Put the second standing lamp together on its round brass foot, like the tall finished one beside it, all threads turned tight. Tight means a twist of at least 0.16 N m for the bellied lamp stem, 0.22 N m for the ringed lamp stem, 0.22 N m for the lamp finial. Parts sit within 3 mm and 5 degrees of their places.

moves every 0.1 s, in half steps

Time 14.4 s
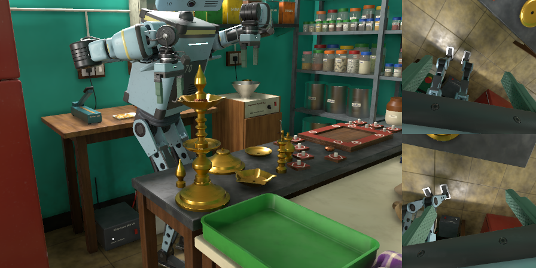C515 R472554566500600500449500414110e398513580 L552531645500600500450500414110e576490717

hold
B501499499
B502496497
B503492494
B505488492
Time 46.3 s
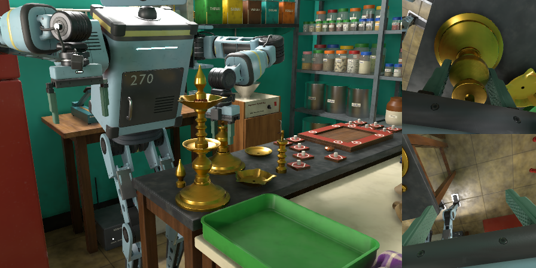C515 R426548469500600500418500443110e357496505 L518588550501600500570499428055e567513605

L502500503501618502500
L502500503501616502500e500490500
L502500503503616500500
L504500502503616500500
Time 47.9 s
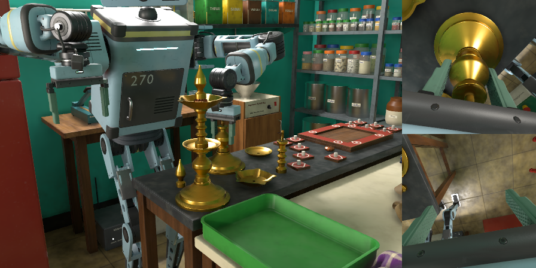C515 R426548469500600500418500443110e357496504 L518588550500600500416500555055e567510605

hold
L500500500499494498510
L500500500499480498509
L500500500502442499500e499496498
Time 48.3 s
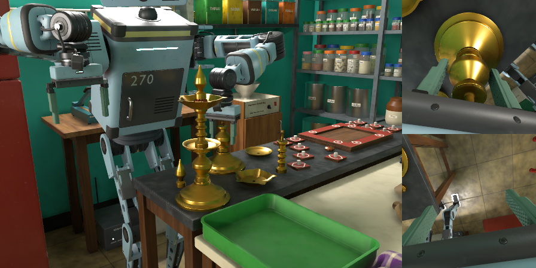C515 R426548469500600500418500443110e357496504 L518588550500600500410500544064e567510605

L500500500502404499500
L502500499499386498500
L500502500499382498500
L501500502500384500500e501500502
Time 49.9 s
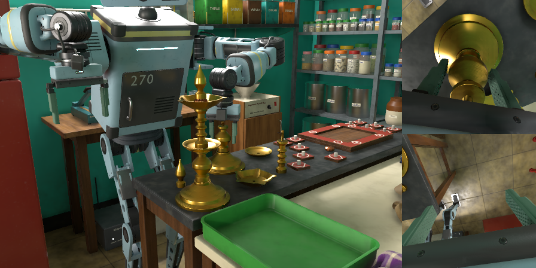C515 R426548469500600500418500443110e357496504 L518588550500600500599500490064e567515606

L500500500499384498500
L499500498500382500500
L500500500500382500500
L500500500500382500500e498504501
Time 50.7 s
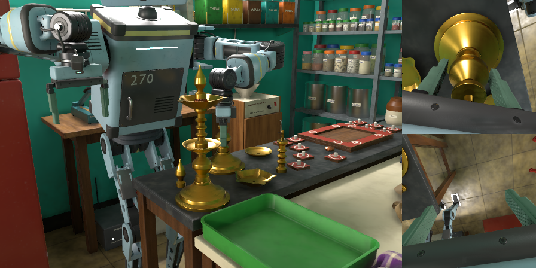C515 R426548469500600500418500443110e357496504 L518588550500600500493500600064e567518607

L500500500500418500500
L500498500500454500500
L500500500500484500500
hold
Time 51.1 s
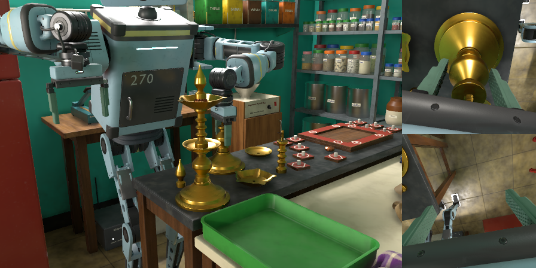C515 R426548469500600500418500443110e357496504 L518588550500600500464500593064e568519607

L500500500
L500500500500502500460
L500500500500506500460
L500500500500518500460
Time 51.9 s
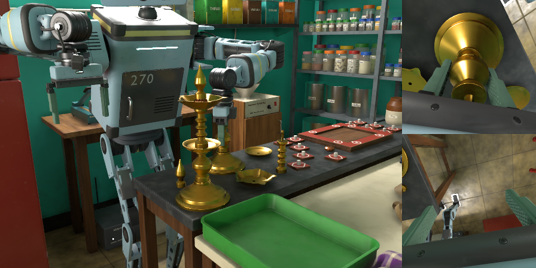C515 R426548469500600500418500443110e357496504 L518588550500600500532500595054e567518607

L498500501500606500500
L500500503502606499500
L500500503502608499500
L500500503502608499500e499488496
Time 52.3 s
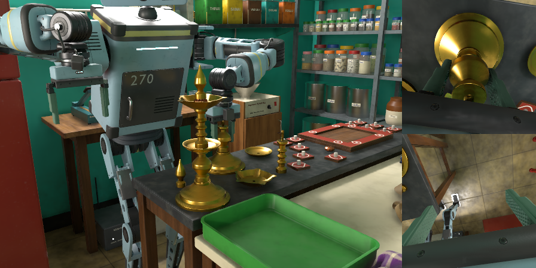C515 R426548469500600500418500443110e357496504 L518588550500600500591500542054e567516607

L500500503502608499500
L501500502502608499500
L501500502502608499500
L501500502500606500500e499488498
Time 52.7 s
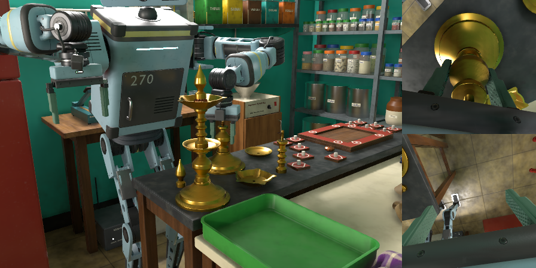C515 R426548469500600500418500443110e357496504 L518588550500600500593500463054e567515606

L501500502500606500500
L502500503500608500500
L502500503502608499500
L502500503502606499500
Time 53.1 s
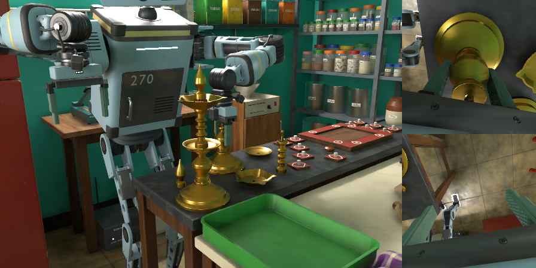C515 R426548469500600500418500443110e357496504 L518588550500600500537500407054e567513606

L502500503500606500500e499490498
L503500500500608500500
L503500500500608500500
L503500500500608500500
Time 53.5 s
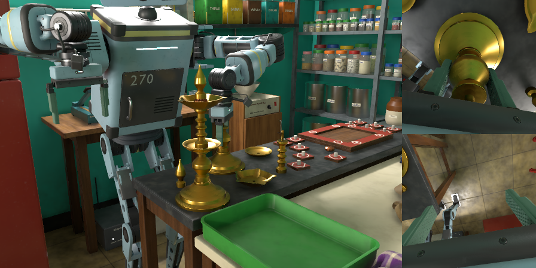C515 R426548469500600500418500443110e357496504 L518588550500600500457500410054e567512605

L503500500500606500500e499492498
L503500500500604500500
L503500500500596500500
L503500500500584500500
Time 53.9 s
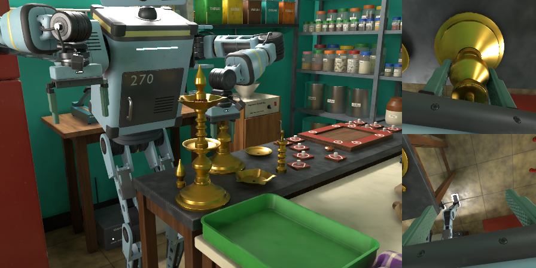C515 R426548469500600500418500443110e357496504 L518588550500600500407500462054e567511605

L503500500500566500500
L503500500500550500500
L502500499500536500500
L502500499500526500500
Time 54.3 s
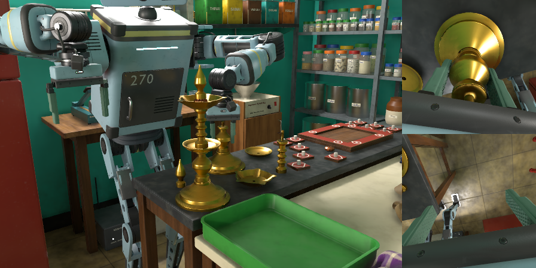C515 R426548469500600500418500443110e357496504 L518588550500600500400500495054e567511605

L502500499500514500500
L502500499500506500500
hold
hold
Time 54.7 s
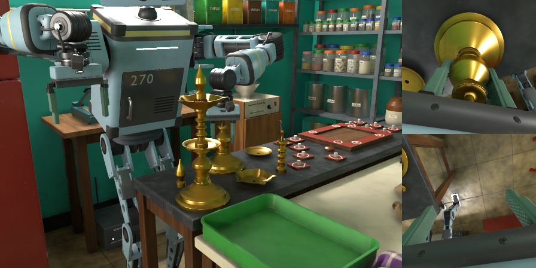C515 R426548469500600500418500443110e357496504 L518588550500600500400500500054e567511605

L502500499500500500540
L502498499500500500540e499492498
L500496500500500500540
L498490501500502500533
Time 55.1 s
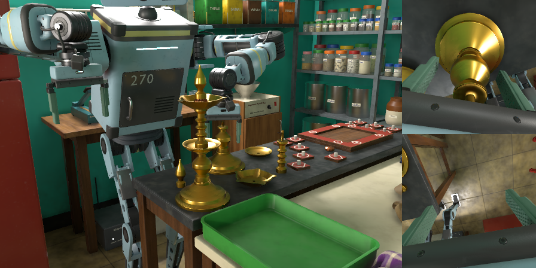C515 R426548469500600500418500443110e357496504 L518588550501600500400501500098e566510605

L498466501
L501442502
L504432505500498500500
L511438515500496500500
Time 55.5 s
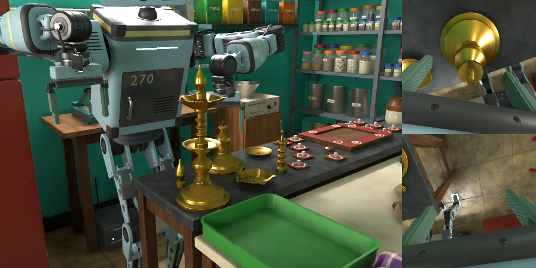C515 R426548469500600500418500443110e357496504 L519576551500600500400500499110e567504607

L532456541502492499500
L554478565503490500500e536484578
L573502578501486502500e540498597
L583522581500482500500e538514608
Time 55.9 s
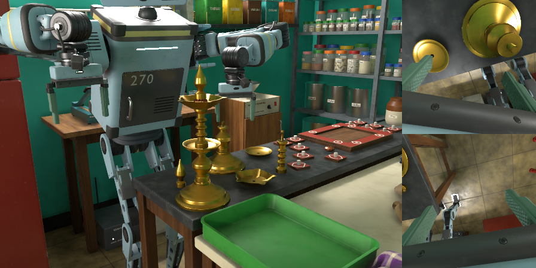C515 R426548469500600500418500443110e357496504 L532573565500600500400500490110e575501622

L585540574500482500500e530524607
L584550565500484500500e520524599
L572562552500486500500
L555566539500488500500
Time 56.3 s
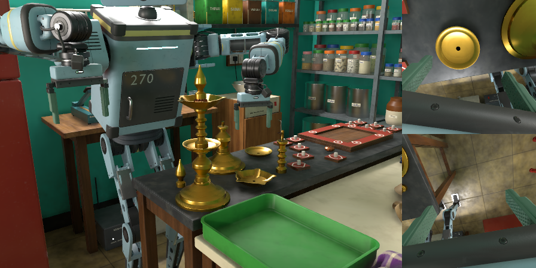C515 R426548469500600500418500443110e357496505 L549584578500600500402500479110e580507644

L535558522502492499500
L517546510502494499500
L507526503
hold
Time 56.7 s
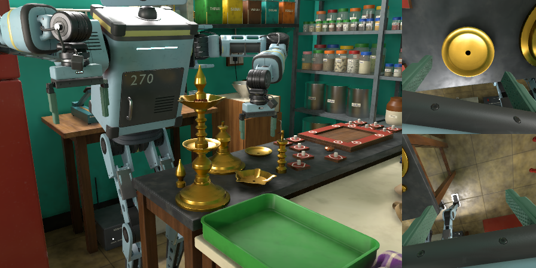C515 R426548469500600500418500443110e357496504 L553593580500600501403500475110e580511647

L500500500
hold
L500504500
L502524499
L503544498498500501500
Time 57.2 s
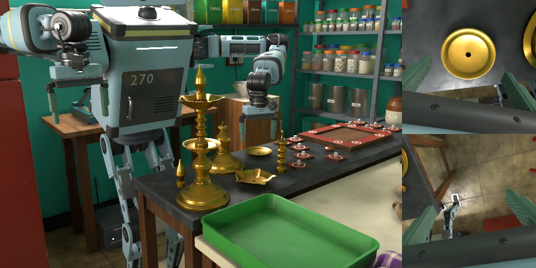C515 R426548469500600500418500443110e357496505 L553596580500600501403500475110e580512646

L503554498
L503554498e498518484
L502546499
L500532500
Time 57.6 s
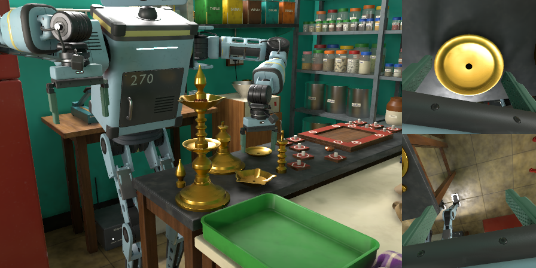C515 R426548469500600500418500443110e357496504 L554607580500600500403500475110e580517643

L500518500
hold
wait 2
L500498500500500500460
L500498500500500500460
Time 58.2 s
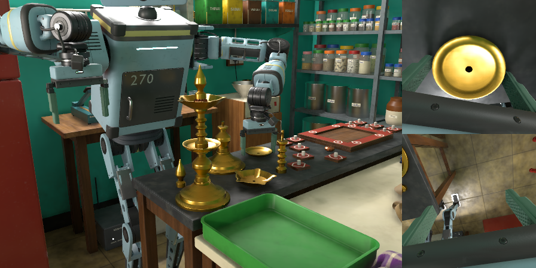C515 R426548469500600500418500443110e357496504 L554608580500600500403500475110e580518643

L500500500500500500460
L500500500500500500490
L497482500500500500490
L496450498499502498490
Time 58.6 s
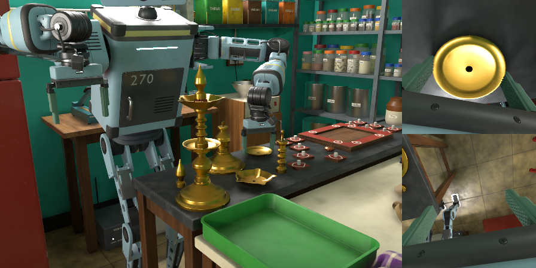C515 R426548469500600500418500443110e357496504 L553607580500600500403500475100e580517643

L489420488499506498500
L476404478500510500500
L463402465500512500500e497456468
L454408457502512499500e494452450
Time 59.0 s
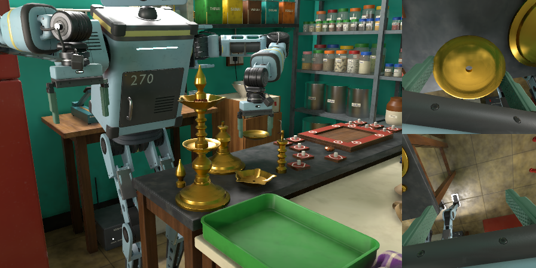C515 R426548469500600500418500443110e357496504 L548588575500600499402500481100e580509642

L447416450502514499500
L441424446500514500500
L436432442500514500500
L432438440500514500500
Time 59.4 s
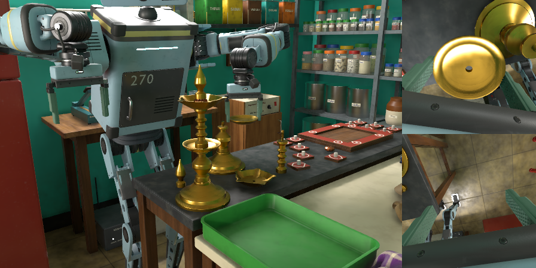C515 R426548469500600500418500443110e357496504 L535571564501600500400501492100e576501627

L431448441500512500500e467466423
L435462448500510500500
L447480457498508501500
L461500469
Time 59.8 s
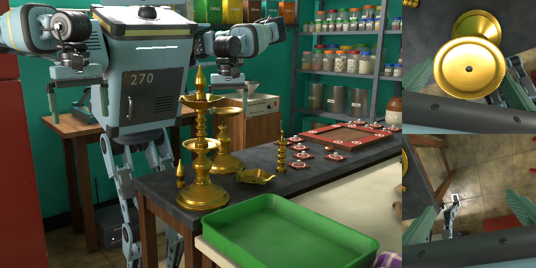C515 R426548469500600500418500443110e357495505 L521563552501600500400501500100e569496612

L477506482500502500500
L491504494500502500500
hold
hold
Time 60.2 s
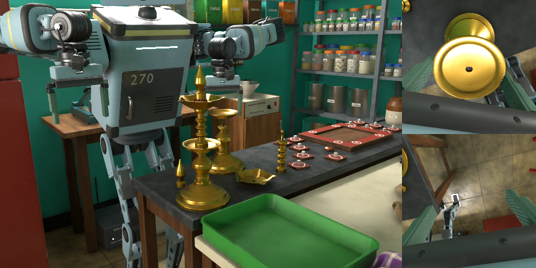C515 R426548469500600500418500443110e357495505 L518564550500600500400500501100e567497608

L500498500
L499500498
L499506498
L500510500
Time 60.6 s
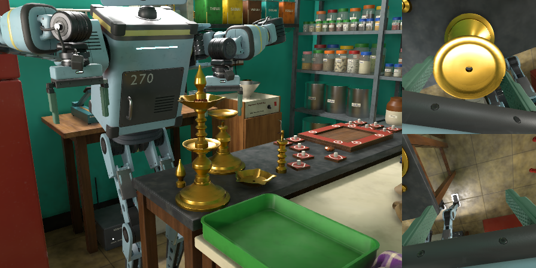C515 R426548469500600500418500443110e357495505 L518564550500600500400500501100e567497608

L501510502
L500508500
L500508500
L500508500
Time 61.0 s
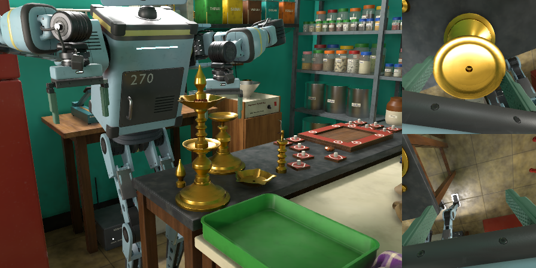C515 R426548469500600500418500443110e357495505 L518567550500600500400500501100e567498608

L500508500
L500508500
L500508500
L500508500
